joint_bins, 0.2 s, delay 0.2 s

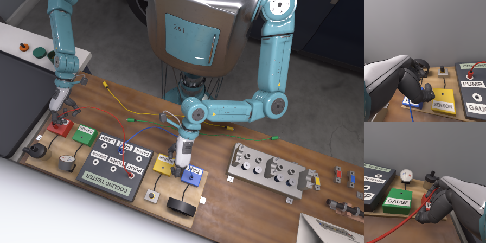R joints 30 68 -52 103 21 -33 89, 513 -358 75, 27 33 -90, 92 -38 13, 14, tips 17 27 106, 17 68 108, 6 43 74. L joints 48 23 -56 104 9 -86 95, 551 88 141, 24 -33 -92, -85 -52 -3, 13, tips 18 -27 107, 18 -67 108, 6 -43 74. Torso joints 366. Base. Camera 716 159 927, -38 -11 -92, -35 94 4

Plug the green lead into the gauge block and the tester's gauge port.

133 121 123 144 122 97 117 18 128 128 128 127 130 129 128 128 128 124 148 134 152 139 108 119 35 128 128 128 128 128 128 128 128 128 128 128 128 128
